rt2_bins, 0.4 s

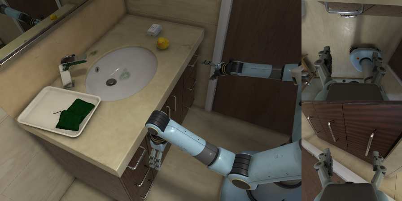R 520 -447 297, 78 -30 -54, 57 0 82, 104. L 498 241 404, -2 0 -100, 0 -100 0, 104. Camera 281 602 1241, 36 -55 -76, -89 -46 -9

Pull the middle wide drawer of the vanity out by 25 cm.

0 128 128 99 128 128 128 0 125 128 90 129 133 128 0
